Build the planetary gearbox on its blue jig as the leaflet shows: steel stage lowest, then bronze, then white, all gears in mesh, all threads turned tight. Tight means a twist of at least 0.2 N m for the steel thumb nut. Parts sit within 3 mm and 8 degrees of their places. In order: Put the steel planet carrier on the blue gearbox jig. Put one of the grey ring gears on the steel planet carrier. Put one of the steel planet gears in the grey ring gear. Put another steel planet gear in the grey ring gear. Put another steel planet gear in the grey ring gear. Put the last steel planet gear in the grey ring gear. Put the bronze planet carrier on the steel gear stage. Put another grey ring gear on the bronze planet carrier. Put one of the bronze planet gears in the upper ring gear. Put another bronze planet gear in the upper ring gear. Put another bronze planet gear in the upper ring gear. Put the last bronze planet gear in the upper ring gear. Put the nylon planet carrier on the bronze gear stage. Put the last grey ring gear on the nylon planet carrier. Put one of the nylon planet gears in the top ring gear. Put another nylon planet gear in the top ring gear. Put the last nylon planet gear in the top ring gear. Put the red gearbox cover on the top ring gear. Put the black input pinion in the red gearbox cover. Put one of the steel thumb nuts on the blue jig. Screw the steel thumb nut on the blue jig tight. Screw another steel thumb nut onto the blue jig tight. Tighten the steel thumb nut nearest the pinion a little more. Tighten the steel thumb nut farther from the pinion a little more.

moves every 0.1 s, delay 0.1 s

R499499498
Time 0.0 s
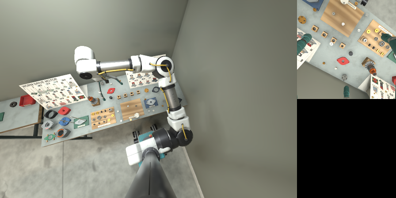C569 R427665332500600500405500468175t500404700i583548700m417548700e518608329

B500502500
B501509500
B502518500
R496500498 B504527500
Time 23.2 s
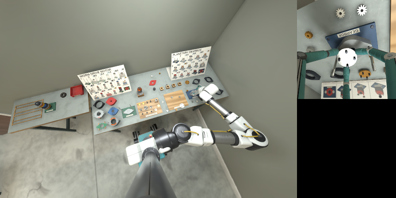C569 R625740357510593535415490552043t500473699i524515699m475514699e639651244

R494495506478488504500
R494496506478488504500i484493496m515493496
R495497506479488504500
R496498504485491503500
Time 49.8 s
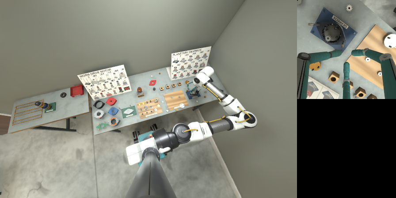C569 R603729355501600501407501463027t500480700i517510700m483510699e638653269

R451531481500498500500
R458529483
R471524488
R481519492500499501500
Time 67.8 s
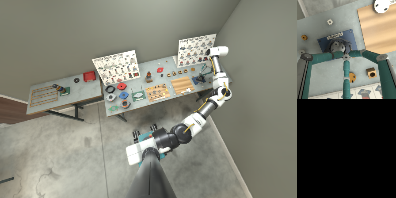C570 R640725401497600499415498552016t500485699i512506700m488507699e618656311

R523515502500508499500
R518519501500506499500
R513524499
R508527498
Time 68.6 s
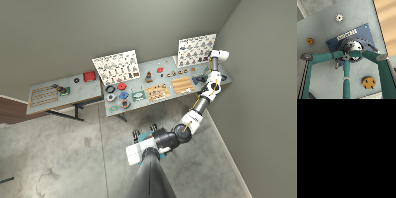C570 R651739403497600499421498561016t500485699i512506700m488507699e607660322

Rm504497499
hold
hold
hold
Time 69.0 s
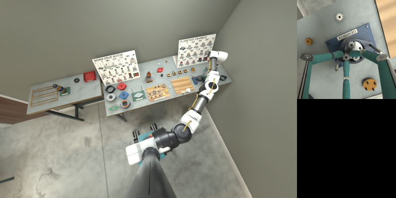C570 R651741404497600499421498561016t500485699i512506700m487507700e604662324

hold
R494497494500500499500
R493497493501500498500
R492497492501499497500
R493497491501499497500m506498498
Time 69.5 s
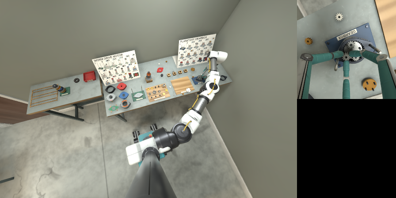C570 R650741404498600499421499561016t500485699i512506700m487507700e607661322

R494497493
hold
hold
hold
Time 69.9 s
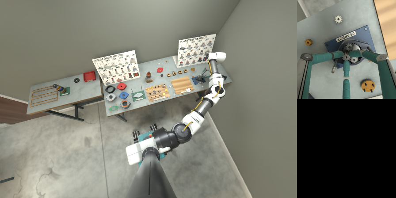C570 R649741402500600499420501560016t500485699i512506700m488507700e613661316

hold
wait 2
R497498496
hold
R497498496
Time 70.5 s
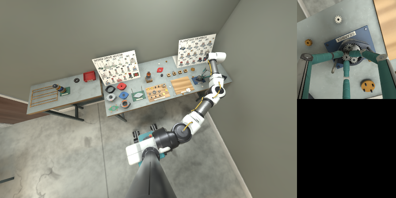C570 R649741402500600500420500560016t500485699i512506700m488507700e613661316

hold
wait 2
R499498498500501500500
R500498499500502500500
R501498500499503500500
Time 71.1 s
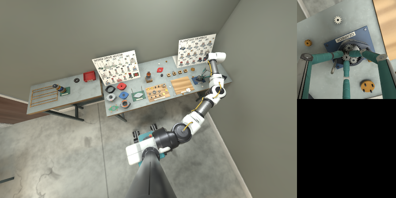C570 R649741402500600500420500560016t500485699i512506700m488507700e614661315

R501499500
hold
hold
hold
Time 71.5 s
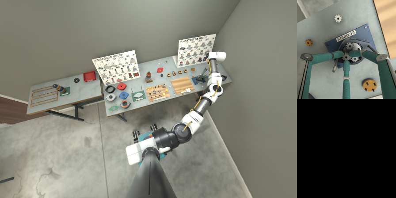C570 R650741403500600499422501562016t500485699i512506700m488507700e610662319

hold
hold
R497499496
R497500496
R497501496
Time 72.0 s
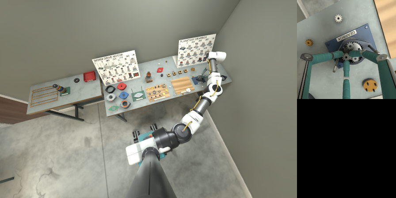C570 R650741403500600498422501562016t500485699i512506700m488507700e610662319

R497501496
hold
Ri496497498m503499499
Rt500501500i498499500m501500500
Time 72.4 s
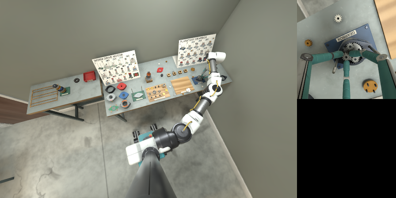C570 R650742403500600498422501562016t500485699i512506700m488507699e610662319

Rt500499500i500501500m499500500
Rt500498500i501501500m498501500
Rt500497500i501501499m497501500
Rt500497500i502501499m497502500
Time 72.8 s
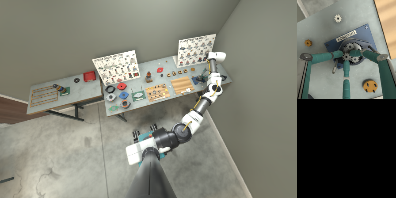C570 R650742403500600498422501562018t500484699i514507700m487507699e610662319

Rt500496500i503501500m496503501
Ri502501500m495503501
Rt500498500
Rt500501500m495502501
Rm496502501
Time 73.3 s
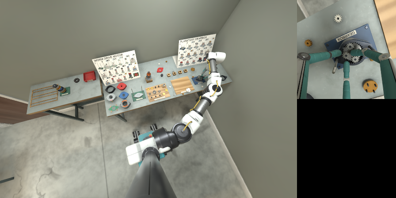C570 R650742403500600499422501562025t500480699i516508700m484509699e610662319

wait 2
R497490496
R496480495
R493471493i501501500
R490467491m501500500
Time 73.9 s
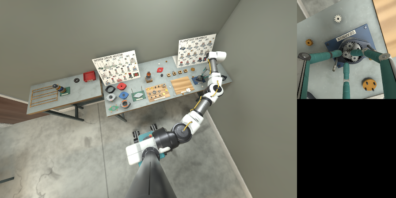C570 R649739403500600498422501562027t500481699i516508700m481511700e610661318

R485468489m502499500
R481471487500501500500i500501500
R476476484
R471480481500502500500
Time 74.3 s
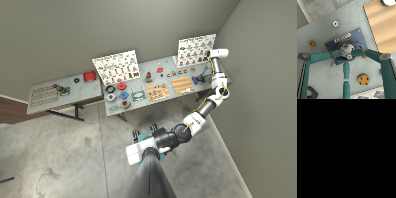C570 R645730400500600499422501562026t500481699i517509700m483510700e616658312

R467486478
R464491476500502500500
R460496474
R456501472500502501500
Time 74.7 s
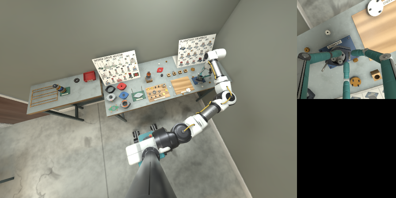C570 R635726394501600499423502564026t500481699i517510700m483510700e623657303

R452506470500502501500
R449509468500503501500
R445513464500503501500
R441516462500503501500t500499500i501500500m499501500
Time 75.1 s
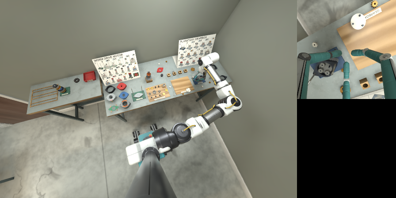C570 R620728386501600499425501566026t500481699i517510700m483510700e629656294

R438518460500503501500
R437519460500503501500
R437519459500504501500
R437519460i500501500
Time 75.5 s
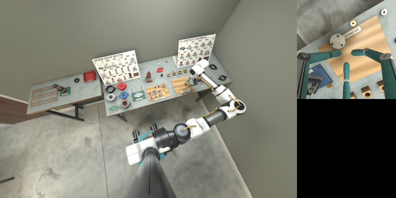C569 R601734374501600500427501568028t500480699i518510700m482510700e632656288

R437519459500503501500
R438519461500503501500
R443519464500503501500
R452518469500503501500
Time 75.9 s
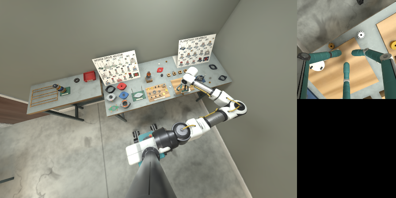C569 R581740362501600500430500571028t500480699i518511700m482511700e633656286

R465517477
R478515485
R488510492
hold
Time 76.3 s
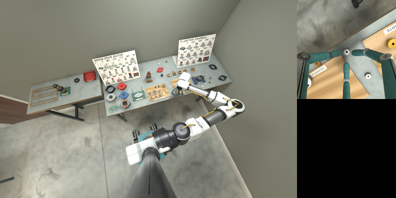C569 R571746355500600500431500573028t500480699i518511700m482511700e632657288

R498501498
hold
hold
hold
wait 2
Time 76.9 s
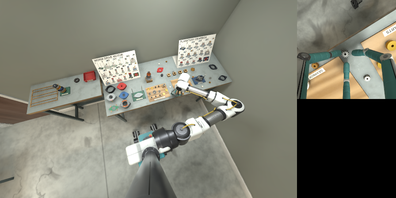C569 R570747355500600500431500573028t500480699i518511700m482511700e632658289

R500499500
R501499500
hold
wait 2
R500506499
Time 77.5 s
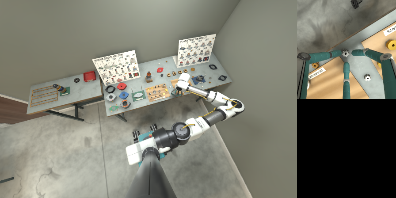C569 R570747355500600500431500573028t500480699i518511700m482511700e632657289

R501512499
R501516498
R500514499
R500509499
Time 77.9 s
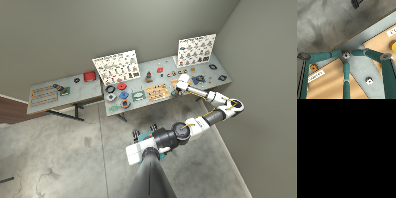C569 R571751355500600500431500573028t500480699i518511700m482511700e632658289

hold
hold
Rt500502500i497498500m503498500
Rt500505500i496497500m505497500
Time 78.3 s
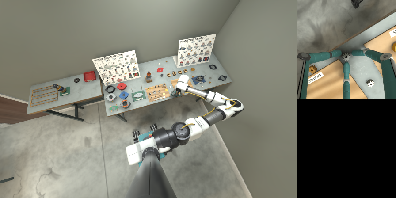C569 R571753355500600500431500573028t500480699i518511700m482510700e632658289

Ri496497500
Rt500505500i495497500m505497500
Rt500505500i495497500m505497500
Rt500500501i499500500m501499500
Rt500503498i494497497m506496497
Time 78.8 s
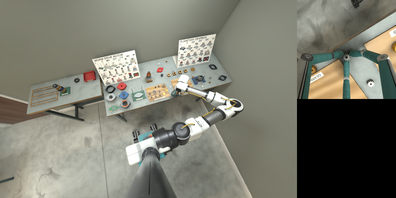C569 R571753355500600500431500573017t500485700i513507700m487508700e632658289

Rt500504498
hold
Rm506498498
Ri495497499
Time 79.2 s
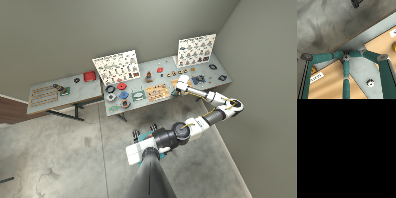C569 R571753355500600500431500573016t500485699i512507699m487507699e632658289

hold
hold
R499494499
R499490499
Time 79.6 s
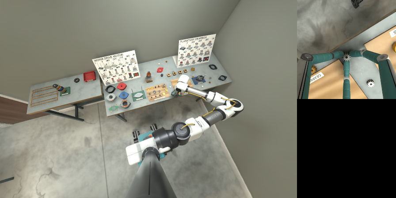C569 R571753355500600500431500573016t500486699i513507700m488507699e632658289

R499485499
R499481498
R499476498
R499469499m505496499
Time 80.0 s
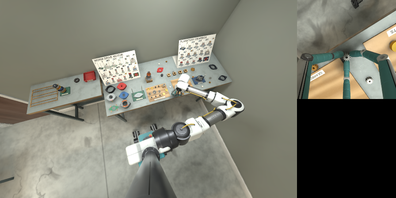C569 R571750355500600500431500573016t500486699i513507700m488508699e632658289

R499458499
R499448499
R500443498
R499444498
